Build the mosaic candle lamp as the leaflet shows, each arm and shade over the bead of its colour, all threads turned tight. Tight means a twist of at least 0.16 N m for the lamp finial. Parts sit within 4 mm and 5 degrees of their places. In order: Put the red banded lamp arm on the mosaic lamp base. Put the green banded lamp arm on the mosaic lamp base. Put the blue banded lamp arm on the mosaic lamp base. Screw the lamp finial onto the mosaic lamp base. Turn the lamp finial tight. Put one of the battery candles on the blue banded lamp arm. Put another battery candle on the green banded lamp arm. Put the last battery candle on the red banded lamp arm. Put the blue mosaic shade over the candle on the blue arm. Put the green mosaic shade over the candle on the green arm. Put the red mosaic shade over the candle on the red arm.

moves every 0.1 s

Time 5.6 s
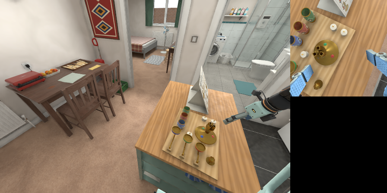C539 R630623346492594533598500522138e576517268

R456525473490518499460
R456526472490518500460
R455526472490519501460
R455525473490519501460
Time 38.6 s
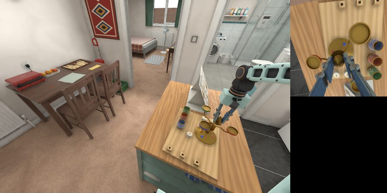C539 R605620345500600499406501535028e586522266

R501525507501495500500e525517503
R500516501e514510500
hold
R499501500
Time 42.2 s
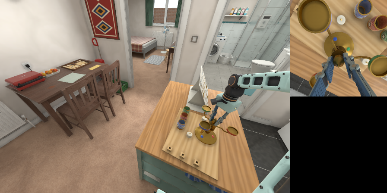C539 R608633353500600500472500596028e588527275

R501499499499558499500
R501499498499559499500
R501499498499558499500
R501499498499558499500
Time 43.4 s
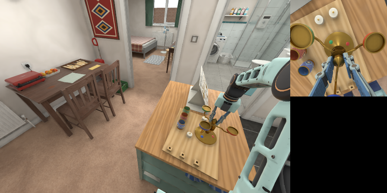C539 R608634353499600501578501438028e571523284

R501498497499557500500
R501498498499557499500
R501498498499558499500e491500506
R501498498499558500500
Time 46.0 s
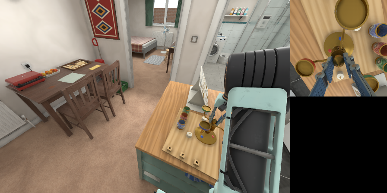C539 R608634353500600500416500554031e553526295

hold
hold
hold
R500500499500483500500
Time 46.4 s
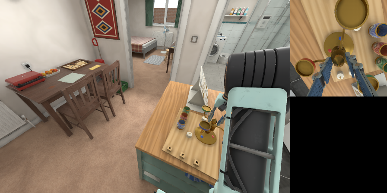C539 R608634353500600500414500551040e553526295

R502498499500459500500
R503498499500445500500
R501499500500442500500
R500500500500440500500
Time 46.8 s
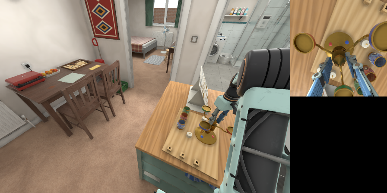C539 R608634353500600500404500472040e558525292

R500500500500440500500
R500500500500441501500
R500500500500440501500
R500500500500440500500
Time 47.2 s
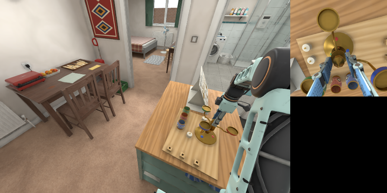C539 R608634353499600500452500412040e563524288

R499500500500441500500
R499500500500441501500
R500500500500441501500
R500501500500442501500
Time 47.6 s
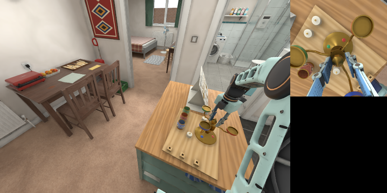C539 R608634353499600500549501413040e568523285

R500501500500440500500
R500500500500440500500
R500500500500441501500
R500500500500441501500
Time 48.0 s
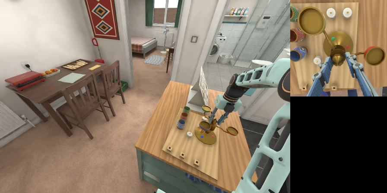C539 R608634353499600500596501474040e574524283

R500500500500441501500
R499500500500442500500
R499501501500441500500
R499501500500440501500
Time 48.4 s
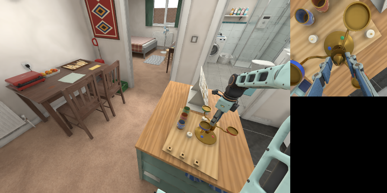C539 R608634353500600499573501568040e579525280

R500500500500441501500
R500500500500442500500
R500500500500442500500e517505492
R500500500500441501500
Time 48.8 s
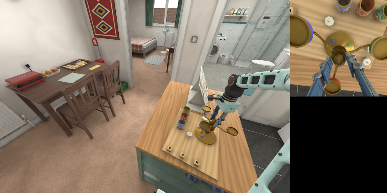C539 R608634353500600499493501600040e585526277

R500501500500441501500
R499501501500440501500
R499500500500442501461
R500500500500458501500
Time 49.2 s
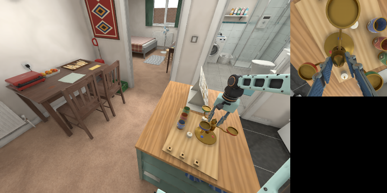C539 R608634353500600500419500559035e592530274

R500500500500481500500
hold
hold
R500500500500500500500
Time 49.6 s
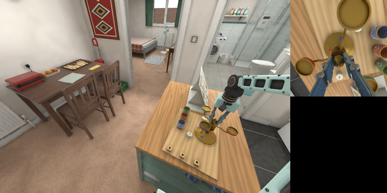C539 R608634353500600500414500552029e594530273

hold
R500500500500516500500
R500500500500540500500
R501500500500555499500
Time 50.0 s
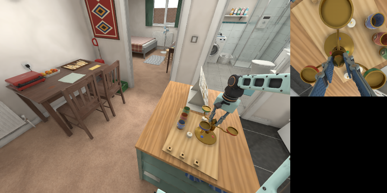C539 R608634353500600500432500573028e591529274

R501500500500559499500
R501500499500559499500
R501500499499559499500
R502500499499560499500
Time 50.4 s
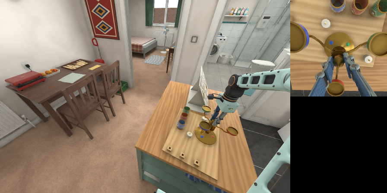C539 R608634353499600500527500596028e585526277

R502500498499558498500
R502499498499558499500
R502499498499559499500
R502499497499559499500
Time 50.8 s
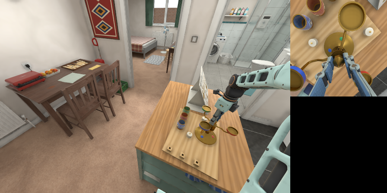C539 R608634353499600501592501540028e579525280

R501499497498560499500
R501499497498559499500
R501499497499561499500
R501499497499560499500
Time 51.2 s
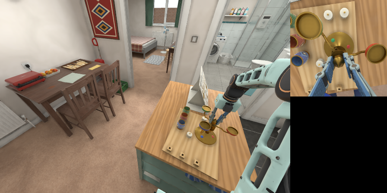C539 R608634353499600501588501453028e573524283

R500499497499560499500
R500499497499559500500
R500499497499559500500
R500498497499559500500
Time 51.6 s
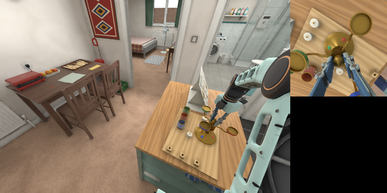C539 R608634353499600501529501404028e568523286

R500498498499559500500e490501505
R500498498499558500500
R500498499499559500500
R500498499499560500500
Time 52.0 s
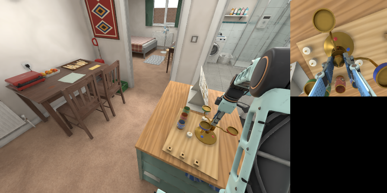C539 R608634353499600501434501425028e563523289

R500498499499560500500
R501498499499560500500
R501498500499559500500
R502498500499559500500
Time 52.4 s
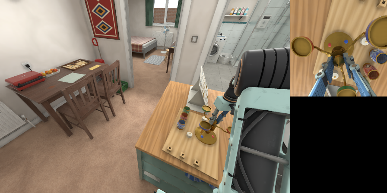C539 R608634353500600501400500505028e557525292

R502497500499559500500
R502497500500544500500
R503497500500521499500
hold
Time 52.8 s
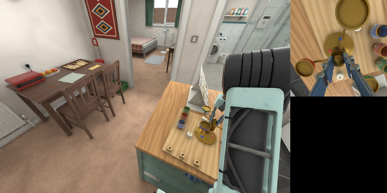C539 R608635353500600500416500553028e552527296

hold
R500500500500500500500
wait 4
R500500500500500500511
hold
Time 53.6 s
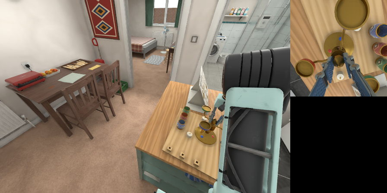C539 R607635353500600500416500554029e552527296

hold
hold
R501500499500488500500
R502498499500464500500
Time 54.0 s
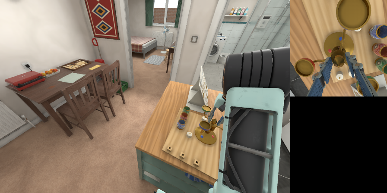C539 R608635353500600500412500548040e553526295

R502498500500447500500
R501499500500442500500
R500500500500440500500
R500500500500440501500
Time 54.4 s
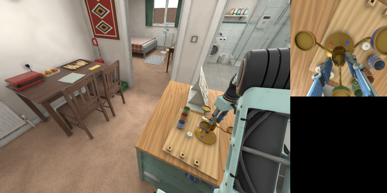C539 R608634353500600500403500477040e558524291

R500500500500441501500
R500500500500441501500
R500500500500440501500
R500500500500440501500
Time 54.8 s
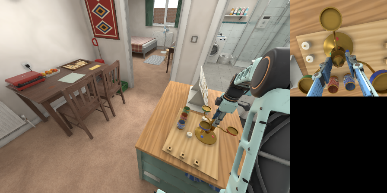C539 R608634353499600500469500405040e564524288

R500500500500442500500
R500500500500442500500
R499500500500440501500
R500501500500440501500
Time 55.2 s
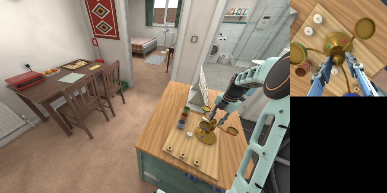C539 R608634353500600500545500411040e569523285

R500501500500441501500
R500500500500441501500
R500500500500441500500
R500500500500442500500
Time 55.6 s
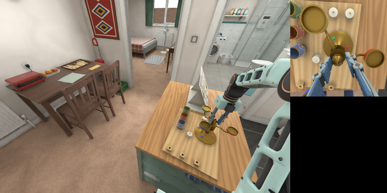C539 R608634353499600499600501491040e574524283

R499500500500441501500
R500500500500442501500
R500501500500442501500
R500501500500441500500
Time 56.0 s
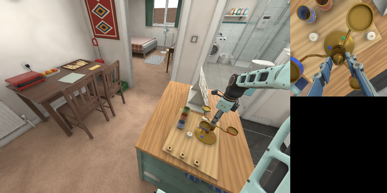C539 R608634353499600499576501565040e580525280

R500500501500441500500
R499500500500440501500
R500501500500442501500
R500501500500441501500
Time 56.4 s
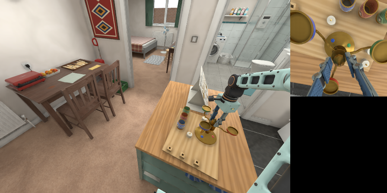C539 R608634353500600499497501600040e586527277

R499500500500442501500e518507491
R499500500500441501500
R500500500500452501461
R500500501501476500500
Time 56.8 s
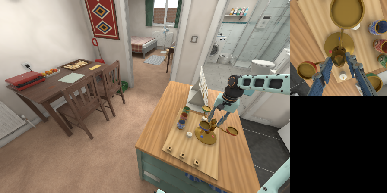C539 R608634353500600499417500556038e593530274

hold
R500500499500500500500
hold
hold
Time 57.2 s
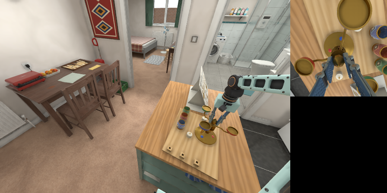C539 R608634353500600500414500551028e593530273

R500500500500512500500
R500500499500535500500
R500500499500553500500
R501500499500559500500
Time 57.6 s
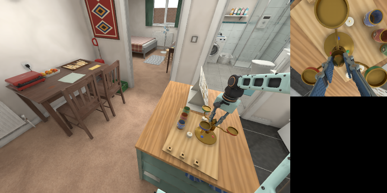C539 R608634353500600500446500584028e590528275

R501500499500559499500
R501500499499560499500
R501500499499559499500
R501500498499560499500
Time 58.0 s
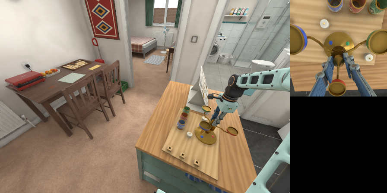C539 R608634353499600500531500595028e583526278

R501499498499561499500
R501499498499560499500
R501499498499559499500
R501499498499560499500
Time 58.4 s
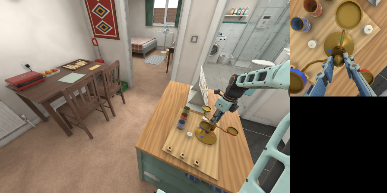C539 R608634353499600500594501535028e577524281

R501499498499561499500
R501499497499560499500
R501499497499560499500
R501499498499560500500
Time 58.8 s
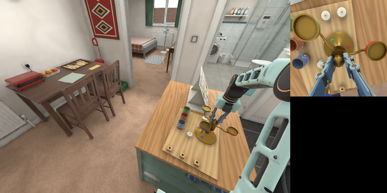C539 R608634353499600501585501447028e572524284

R501499498499560500500
R501499498499560499500
R501498498499560499500
R501498498499561500500
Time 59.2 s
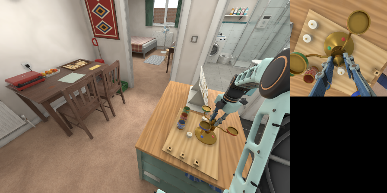C539 R608635353499600501512501401028e566523287

R501498498499560500500
R501498498499560500500
R501498499499559500500e490502507
R501498499499559500500
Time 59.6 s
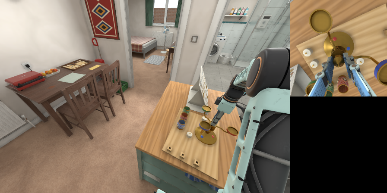C539 R608635353499600502429501429028e561524290

R502498499499560500500
R502498499499560500500
R502498499499559500500
R502497499499559500500
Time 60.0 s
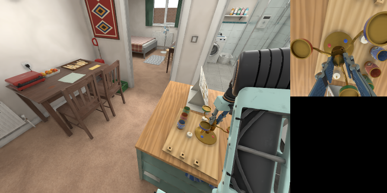C539 R608635353500600501401500511028e555525293

R502497499499549500500
R503497499499525500500
hold
hold
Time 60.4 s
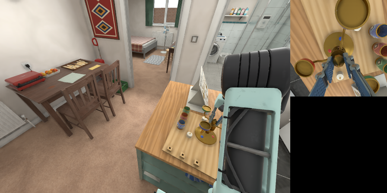C539 R608635353499600500415499553028e552527296

R500500499500500500500
hold
hold
hold
R500500500500500500500
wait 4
R500500500500500500511
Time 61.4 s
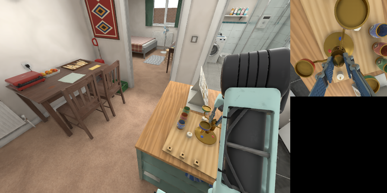C539 R608635353499600500416500554028e552527296

hold
hold
hold
R500499500500486499500
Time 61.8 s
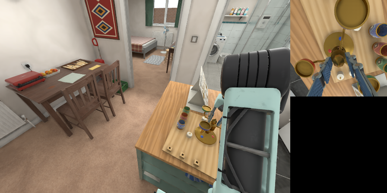C539 R608635353500600500414500552040e552527296

R502498499500462499500
R502498498500447500500
R502499499500442501500
R500500500500441501500
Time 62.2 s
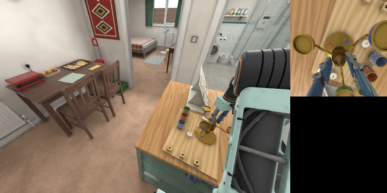C539 R608634353500600500403500476039e557525293

R500500501500443500500
R500500500500442500500
R500500500500442501500
R500500500500442501500
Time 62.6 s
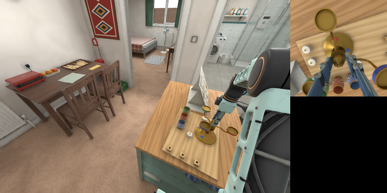C539 R608634353499600500456500410039e562524290

R500500500500443501500
R499500500500442500500
R500500500500443500500
R500500500500442501500
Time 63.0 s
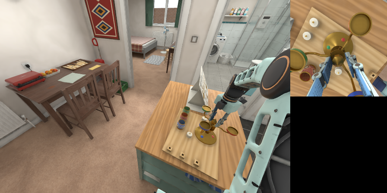C539 R608634353500600500531500405039e567523287

R500501500500442501500
R500501500500442501500
R499500500500443500500
R500500500500442500500
